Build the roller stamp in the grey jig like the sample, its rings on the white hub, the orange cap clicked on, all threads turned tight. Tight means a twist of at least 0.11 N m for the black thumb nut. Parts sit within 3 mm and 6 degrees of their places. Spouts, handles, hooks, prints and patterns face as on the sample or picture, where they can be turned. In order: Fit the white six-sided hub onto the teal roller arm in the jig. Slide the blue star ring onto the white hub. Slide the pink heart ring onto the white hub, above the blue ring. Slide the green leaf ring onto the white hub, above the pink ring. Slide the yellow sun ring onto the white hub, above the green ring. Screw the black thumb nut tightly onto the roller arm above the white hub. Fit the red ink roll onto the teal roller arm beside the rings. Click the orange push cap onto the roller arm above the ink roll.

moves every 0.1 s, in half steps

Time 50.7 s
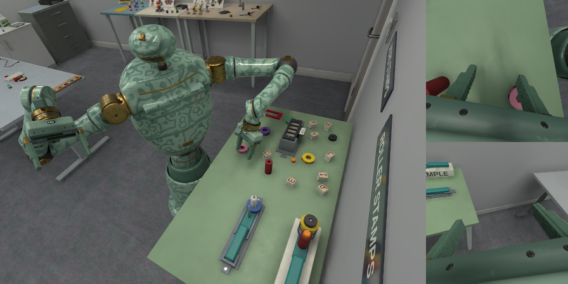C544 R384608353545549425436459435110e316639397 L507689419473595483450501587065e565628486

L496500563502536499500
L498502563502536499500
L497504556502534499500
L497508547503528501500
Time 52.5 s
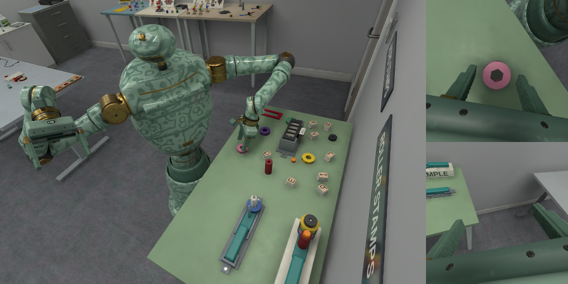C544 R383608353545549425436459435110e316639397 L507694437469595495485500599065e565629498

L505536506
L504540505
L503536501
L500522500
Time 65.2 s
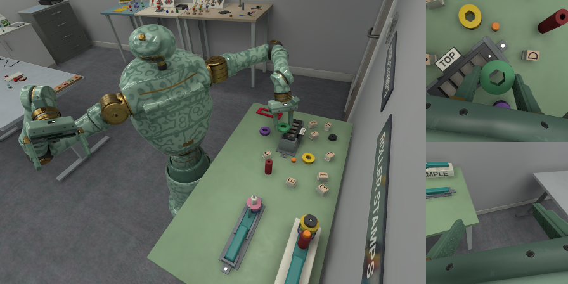C544 R384608353545549425436459435110e316639397 L553676435504594467401500487051e559626528

L448494405
L448494405499498498500e528484386
L448496405e518480384
L450494404
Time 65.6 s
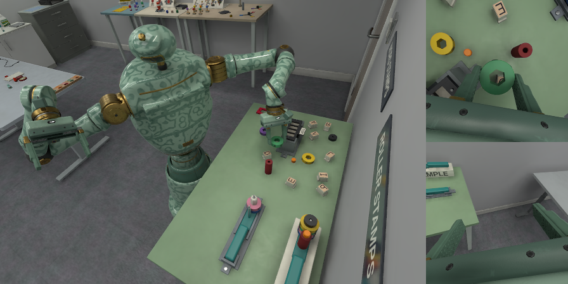C544 R383608353545549425436459435110e316639397 L541676414505594467401500486051e565623503

L448496405498498501500
L448494405
L447496403
L448496405500498500500
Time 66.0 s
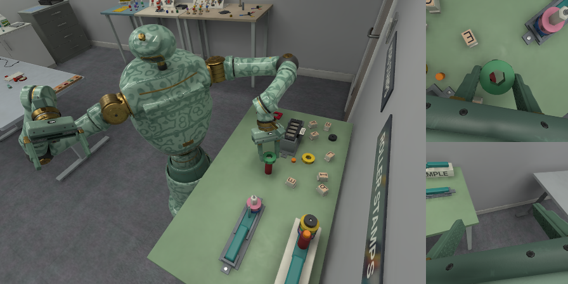C544 R383608353545549425436459435110e316639397 L529675393505594467401500485051e563622477

L450494404
L450494404
L450494404
L452494410497498499500
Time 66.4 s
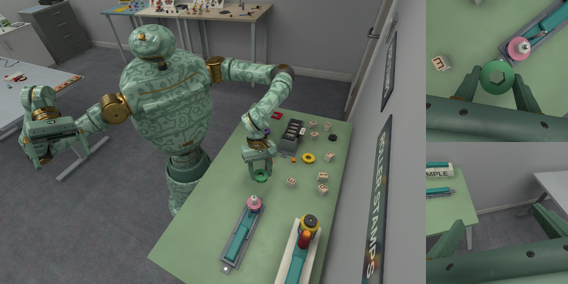C544 R383608352545549425436459435110e316639397 L518674372505595468401500484051e553621455

L459496424
L468498440
L480504456
L489510470
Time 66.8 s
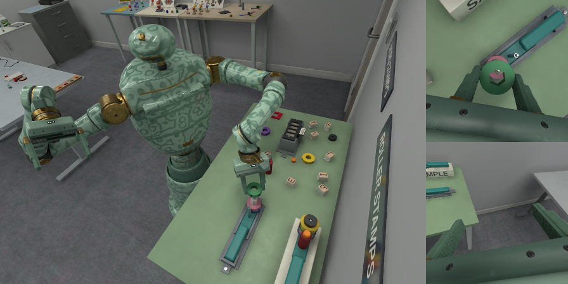C544 R383608352545549425436459435110e316639397 L511675359506594467401500484051e544621442

L495508485
L498502496
hold
hold
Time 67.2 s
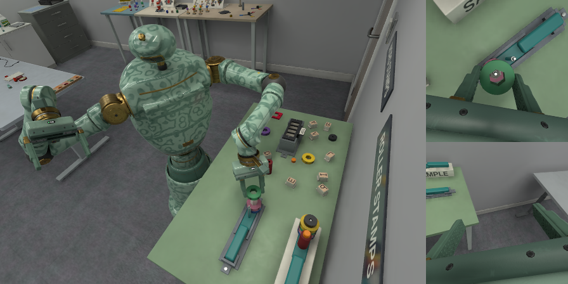C544 R383608353545549425436459435110e316639397 L511676358506594467401500484051e542622440

L502512499
L504524498
L504526498
L503522501
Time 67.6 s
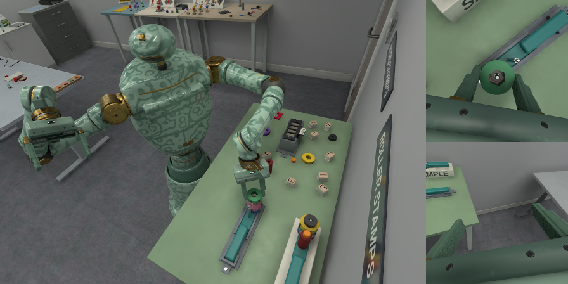C544 R383608352545549425436460435110e316639397 L511681358505594467401500484051e542625440

L501520502
L500522500
L500530500500498500500
L502532499
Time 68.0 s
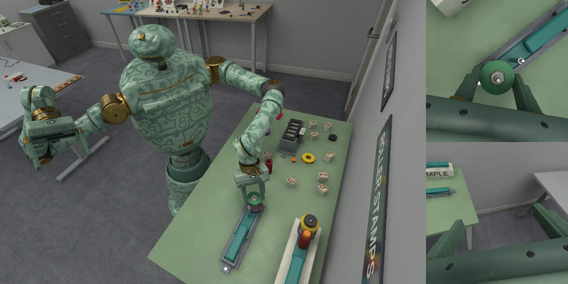C544 R383608352545549425436459435110e316639397 L511687358505594467401500483051e542628440

L503524501
L501516502
L500508500
L500502500
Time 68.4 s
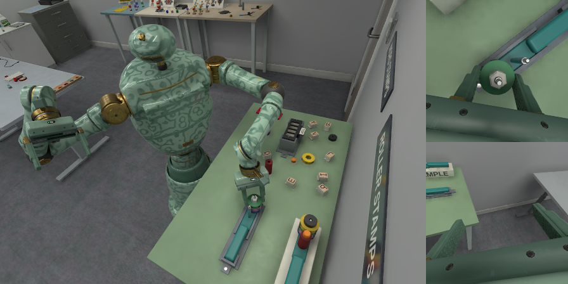C544 R383608353545549425436459435110e316639397 L511690358505594467401500483051e542630440

hold
hold
L501498502500500500510
hold
hold
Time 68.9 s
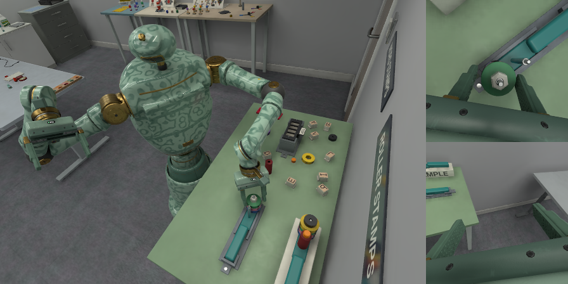C544 R383608352545549425436459435110e316639397 L511690358505594467401500483061e542630440

hold
L500488500
L498466501
L502448505
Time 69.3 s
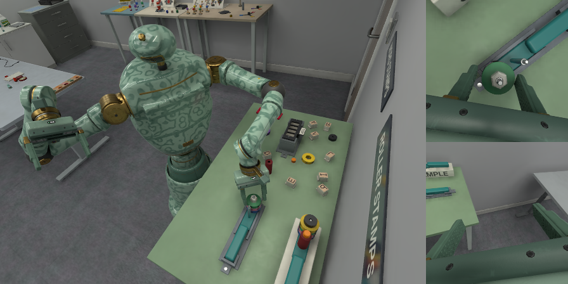C544 R384608352545549425436459435110e316639397 L511686358505594467401500483061e542628440

L513444514500504500500
L533458529500512500500
L555484548500518500500
L571504560502522499500
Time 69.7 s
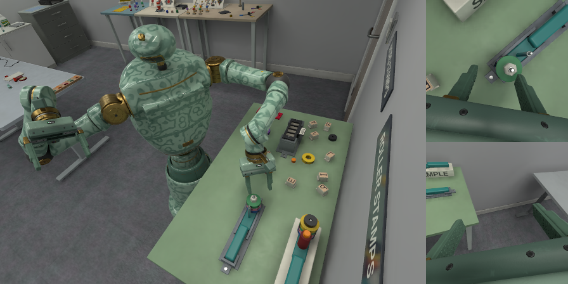C544 R383608352545549426436460435110e316639397 L518678364503594467400500491061e549624448

L578514566503526501500
L580518569503526501500
L580520569500526500500
L580520569500526500504
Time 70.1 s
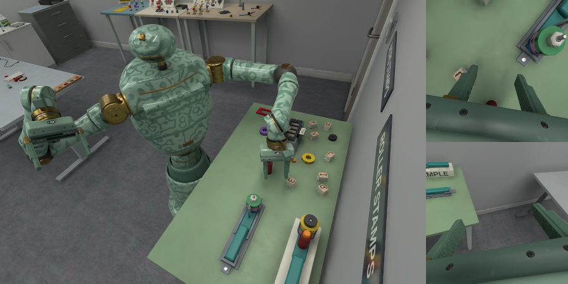C544 R383608352545549426436460435110e316639397 L536682378497594467401500510061e559626466

L580518569502526499500
L579518567502526499500
L579518567502526499500
L580518569502526499500
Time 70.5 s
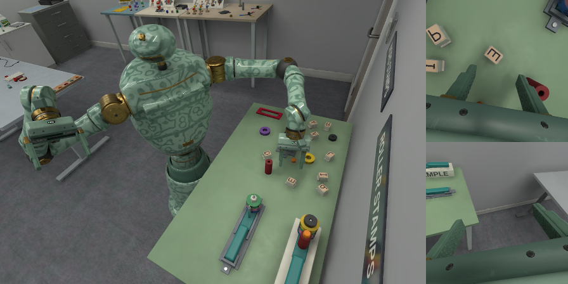C544 R383608353545549425436460435110e316639397 L553686393491595469405500530065e564628483

L580520569502526499500
L576518566500524500500
L573516564500524500500
L562518553502520499500
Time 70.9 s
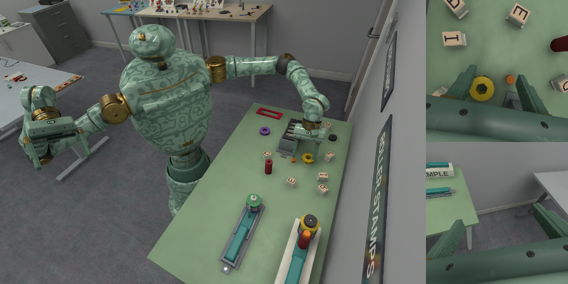C544 R383608353545549425436459435110e316639397 L570690408485595472412500547065e565629494

L544522539502514499500
L526518523500508500500
L510508508500504500500
hold
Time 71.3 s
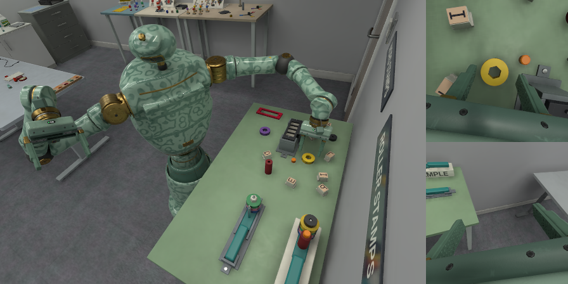C544 R384608353545549425436459435110e316639397 L577694413483595473416500554065e565630497

hold
hold
hold
hold
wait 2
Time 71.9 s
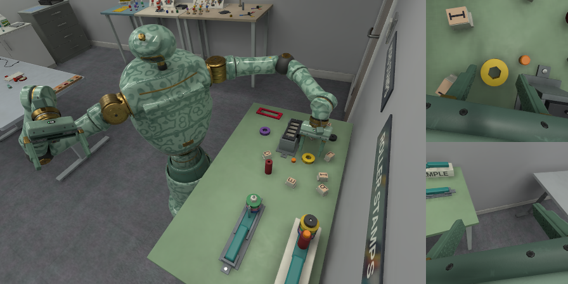C544 R383608353545549425436459435110e316639397 L577694413483595474416500554065e565630497

L499508498500506500500
L501520497499510498500e500500491
L501528497499510498500
L502530499500508500500
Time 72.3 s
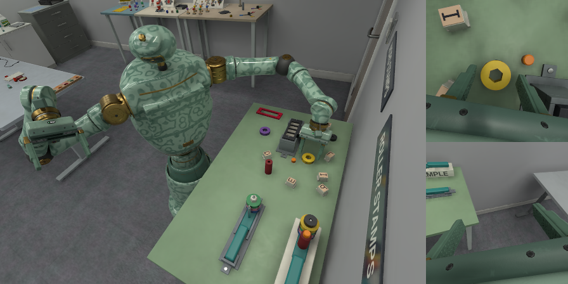C544 R383608352545549425436459435110e316639397 L577698412481595474419500559065e565631495

L500530500
L500528500
L500516500
hold
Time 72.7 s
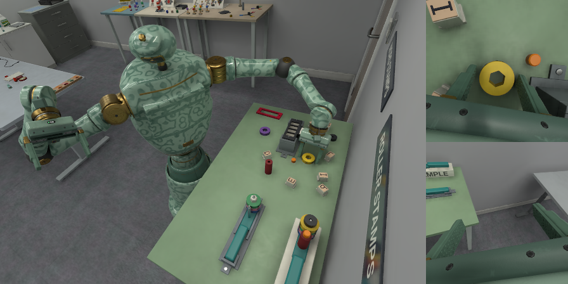C544 R383608353545549425436459435110e316639397 L577703412481595475420500560065e565633493

hold
L501498502500500500483
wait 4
L500498500500500500496
hold
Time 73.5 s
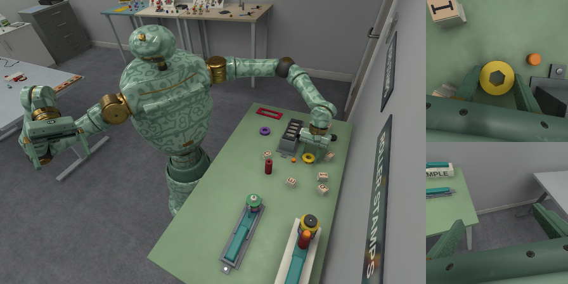C544 R383608353545549425436459435110e316639397 L577703412481595475420500560051e565633493

hold
L496478500
L491454495
L474438481500498500500
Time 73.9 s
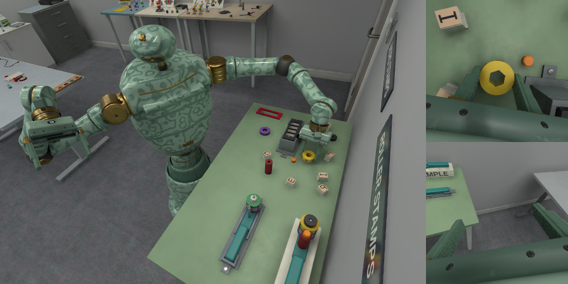C544 R384608353545549425436459435110e316639397 L576697411481595475420500559051e565631494

L455432463
L435444448500498500500
L424460440500498500500
L421472437500498500500
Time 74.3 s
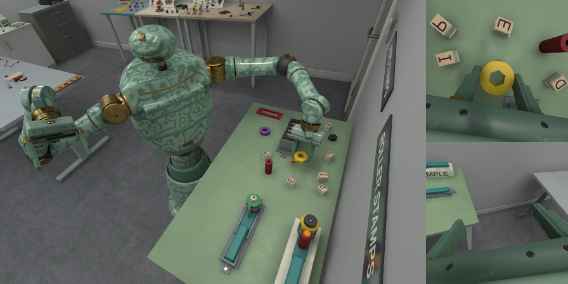C544 R383608353545549425436459435110e316639397 L561686400482595475419500558051e565627488

L420476435500496500500
L420480435
L419482433500498500500
L419480433498498501500e478486433
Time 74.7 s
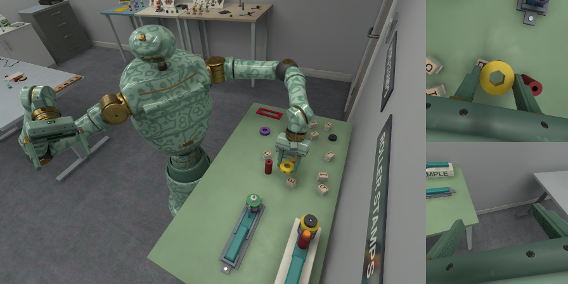C544 R383608353545549425436459435110e316639397 L544682385483595475417500556051e562626474

L419480433498496501500
L420480435
L420480435500496500500
L420480435
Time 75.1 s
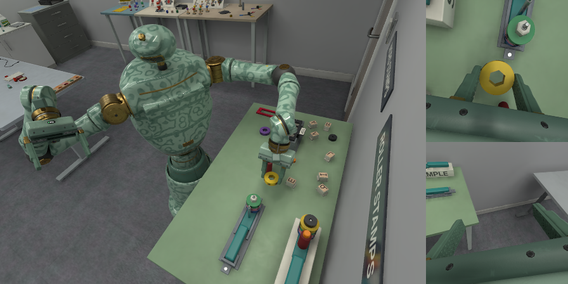C544 R384608352545550425436459435110e316639397 L526678371483595474416500554051e555623458

L422480439498498501500
L432482447498498501500
L448488458
L462498469500498500500
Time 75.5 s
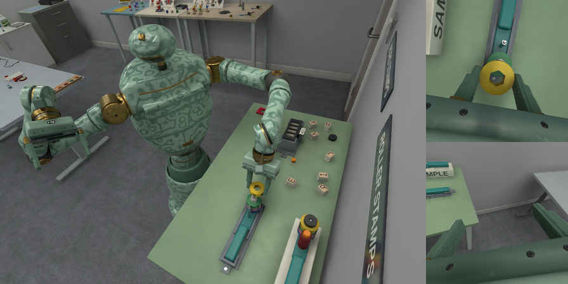C544 R383608352545549425436459435110e316639397 L513675360483595474415500553051e546621445

L473504479
L486504489
L497502497
hold
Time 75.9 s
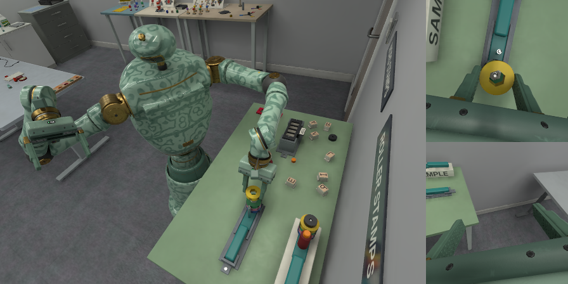C544 R383608352545549425436459435110e316639397 L510676358483595474415500552051e543622441

hold
hold
hold
L501498502
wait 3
L501512502
L501524502
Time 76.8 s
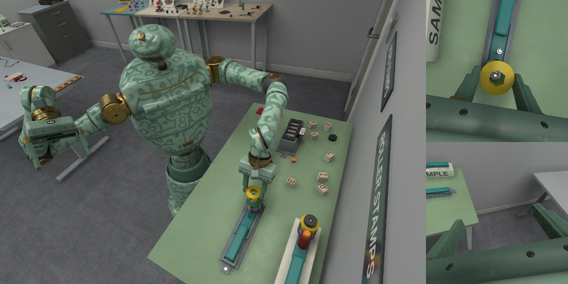C544 R383608353545549425436459435110e316639397 L510677358483595474415500552051e543622441

L503526501500502500500
L503522501
L501520502
L499520503
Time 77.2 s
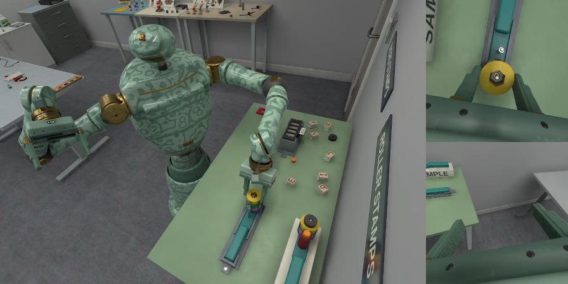C544 R383608352545549425436460435110e316639397 L510682358483595474415499553051e543625441

L500518500
L500514500
hold
L499502503500498500500
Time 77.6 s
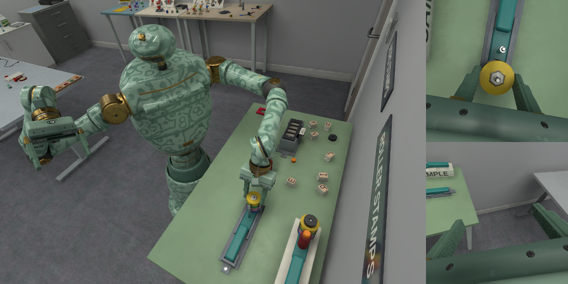C544 R383608352545549425436459435110e316639397 L510685358483595474415499553051e543627441

hold
hold
L500498500500500500510
hold
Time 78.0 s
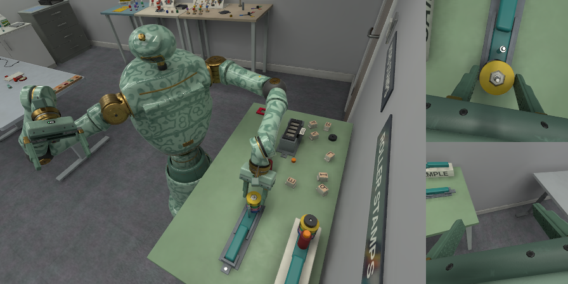C544 R383608352545549425436459435110e316639397 L510685358483595474415499552061e543627441

L501496502
L502480504500498500500
L508466507501494502500
L518470516501486502500
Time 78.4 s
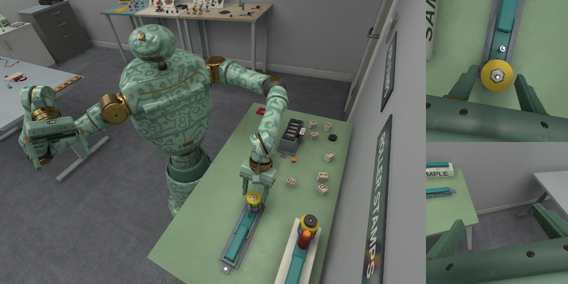C544 R383608352545549425436460435110e316639397 L511682359483595474414499551061e544625442

L531484525503478503500
L542494534504470505500
L549502539504464505500
L551504540504462505500
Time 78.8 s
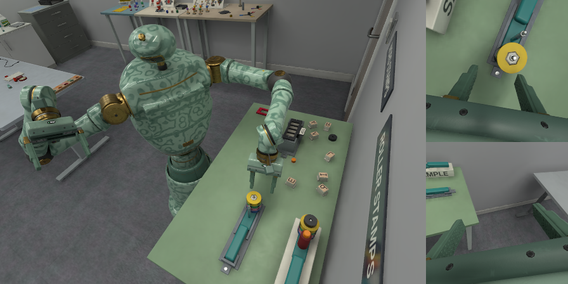C544 R383608352545549425436460435110e316639397 L520680365487595473405496531061e550624449

L551504540504462505500
L551504540504462505500
L549506541504464505500
L550504543504464505500
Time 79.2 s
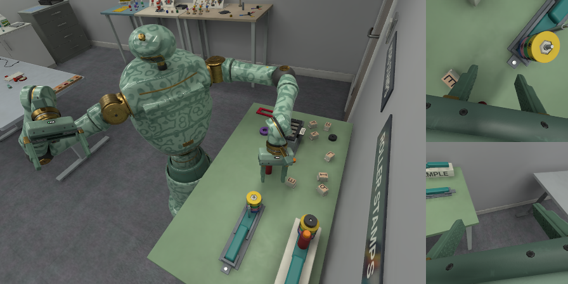C544 R383608352545549425436460435110e316639397 L531681374491596473400492502061e556625459

L550504543506462504500
L549504541506462504500
L551504540504462505490
L551504540504462505500
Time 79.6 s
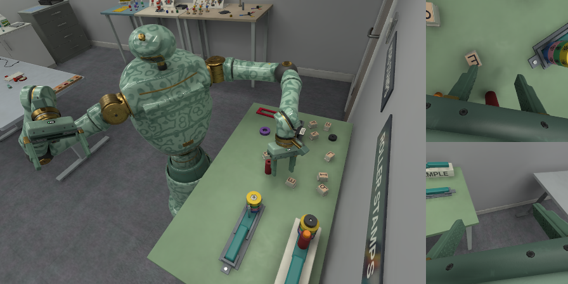C544 R383608352545549425436460435110e316639397 L542682383496597474404489473053e560625468

L549504541504464505500
L549504541504464505500
L550504543504462505500
L550504543504462505500
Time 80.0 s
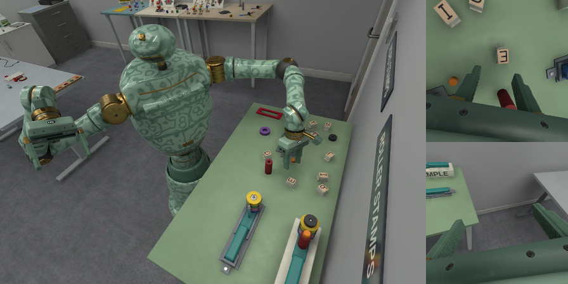C544 R383608352545549425436460435110e316639397 L553683392500597477416487447051e563626477

L549504541504464505500
L549504541504464505500
L550504543504462505500
L549504541506462504500
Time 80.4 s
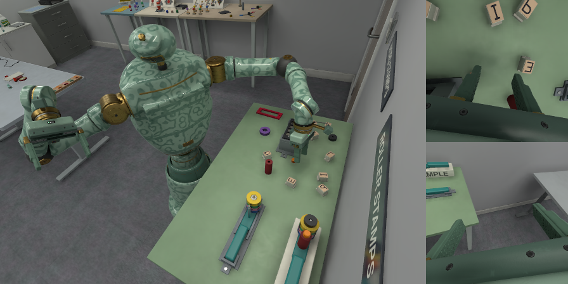C544 R383608352545549425436460435110e316639397 L565684401502598480435486425051e565627485

L548504542506462504500
L548504542504462505500
L550504543504464505500
L550504543504464505500
